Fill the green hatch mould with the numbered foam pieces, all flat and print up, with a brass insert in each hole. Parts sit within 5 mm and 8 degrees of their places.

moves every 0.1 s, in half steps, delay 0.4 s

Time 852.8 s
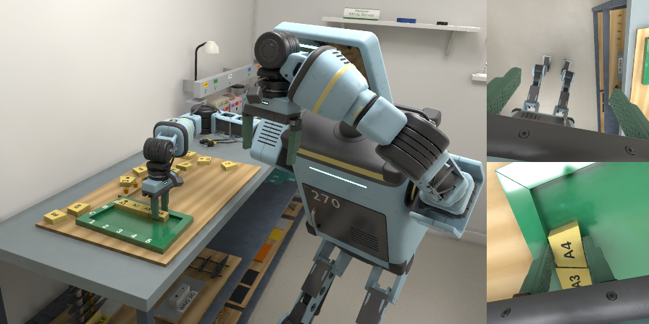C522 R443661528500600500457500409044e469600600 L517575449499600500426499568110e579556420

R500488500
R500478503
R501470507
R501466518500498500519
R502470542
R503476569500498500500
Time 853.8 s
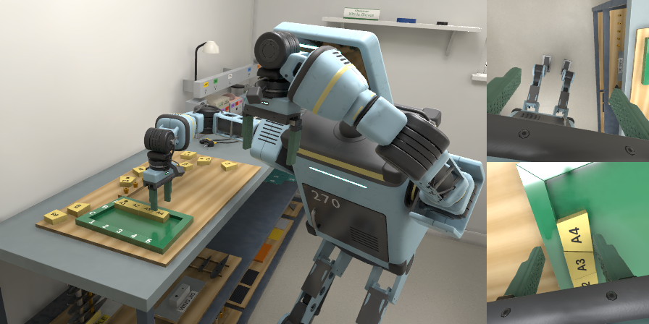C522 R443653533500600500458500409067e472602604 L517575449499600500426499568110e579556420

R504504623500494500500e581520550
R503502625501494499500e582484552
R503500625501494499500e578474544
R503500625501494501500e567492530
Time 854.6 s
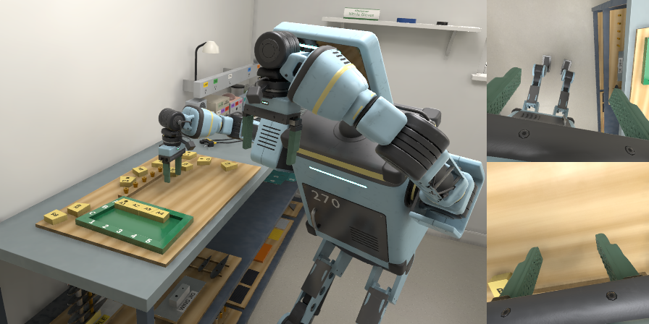C522 R445652584501600500466500406067e505613628 L517575449499600500426499568110e579556420

R503502625501494501500
R503500625500494500500
R501500623500494500500
R501502623501494501500
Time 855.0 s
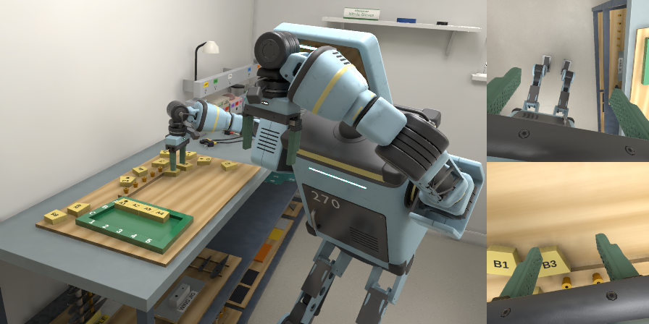C522 R445651611500600499470499405067e517614632 L517575449499600500426499568110e579556420

R503504622
R501506617503496500500e475488494
R499512600503494500500e469494491
R500518578
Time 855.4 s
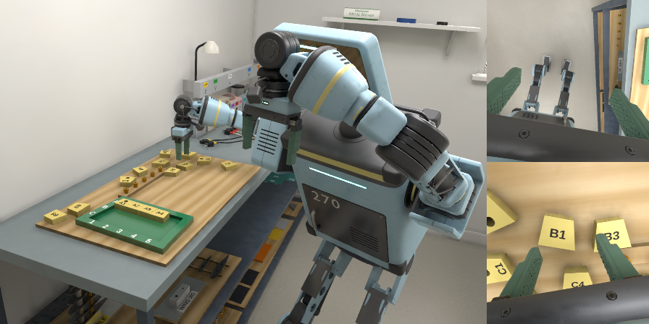C522 R446651638500600499474499403067e520612633 L517575449499600500426499568110e579556420

R499516548501498501500
R497512525501498501500
R497508508
hold
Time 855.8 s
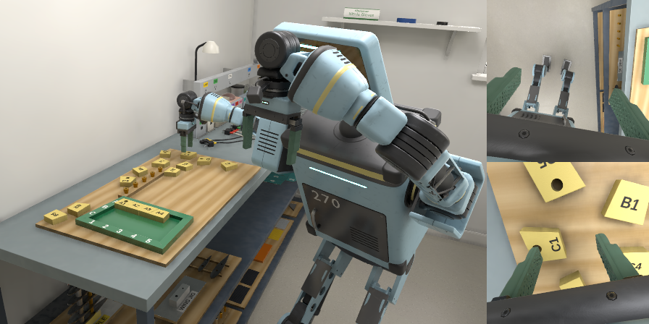C522 R447653663500600499477499403067e516610632 L517575449499600500426499568110e579556420

hold
hold
hold
hold
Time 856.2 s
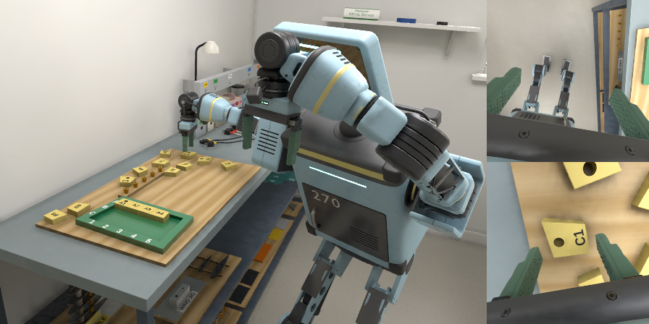C522 R447655670500600499479499402067e512609631 L517575449499600500426499568110e579556420

R499500499
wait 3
R500510500500500500497
R500522500
R501524501
R503522500500498500497
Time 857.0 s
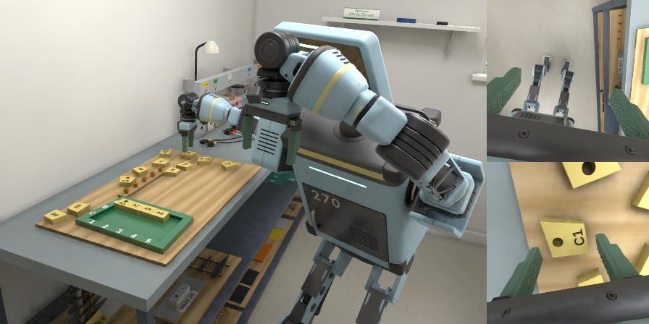C522 R447656670500600500479500402067e513609631 L517575449499600500426499568110e579556420

R500518500
R500512500500500500497
hold
R500502500500500500497
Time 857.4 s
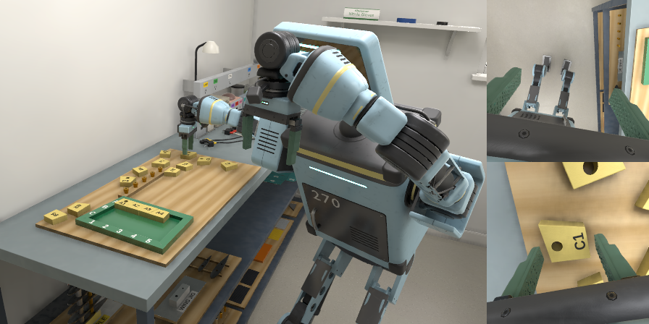C522 R447659670500600500479500402064e513611631 L517575449499600500426499568110e579556420

hold
R500500500500500500497
hold
hold
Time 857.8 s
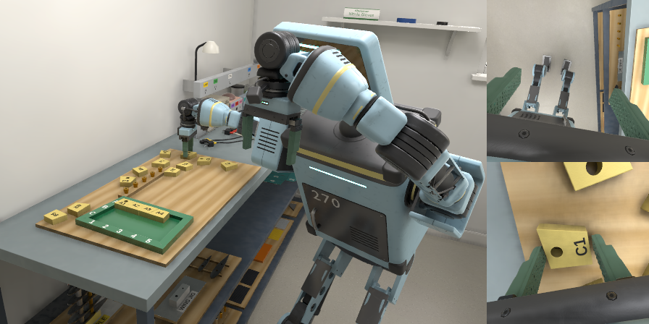C522 R447662670500600500479500402058e513612631 L517575449499600500426499568110e579556420

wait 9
R500498500
R500488500
R500476500
R500466497
R499462493
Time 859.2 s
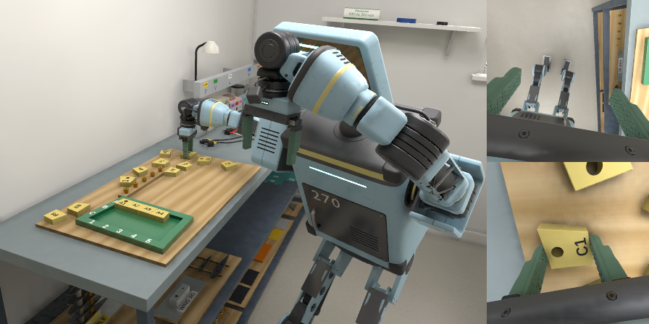C522 R447662670500600500480500402053e513612631 L517575449499600500426499568110e579556420

R492462477500502500500
R484466454
R475476424500502500500e504506502
R468488403499504499500e499518496
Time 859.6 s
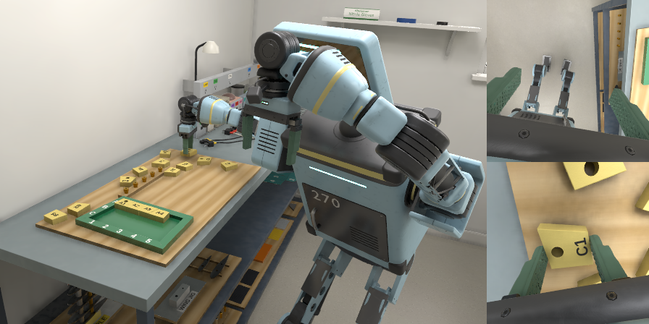C522 R447657670500600500479500402053e513610631 L517575449499600500426499568110e579556420

R465496387499506499500
R461498377500506500500
R461500377500506500500
R459500376499504499500
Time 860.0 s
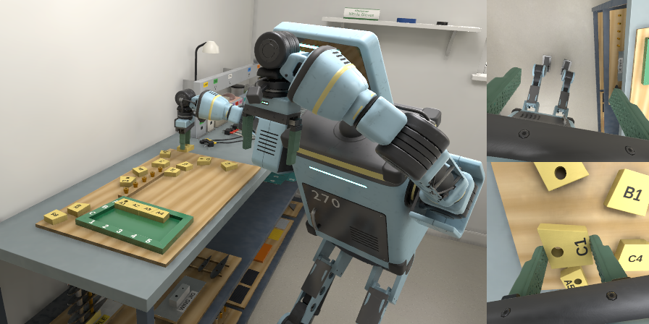C522 R444650660499600500478500402053e514609632 L517575449499600500426499568110e579556420

R461500377499504499500
R459500376500506500500
R461498377500506500500
R461498377499506499500
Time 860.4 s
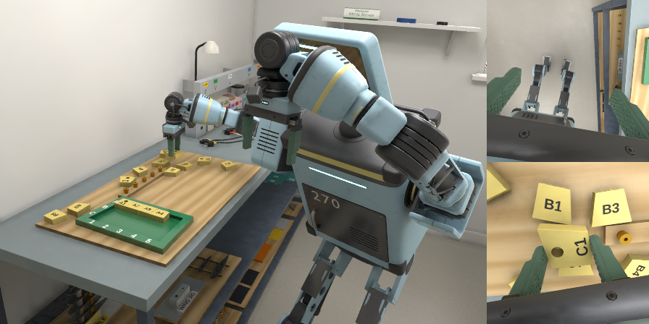C522 R436650635500600501474500403053e510611630 L517575449499600500426499568110e579556420

R459500379
R459500379500504500500
R462500379500506500500
R462498379499506501500
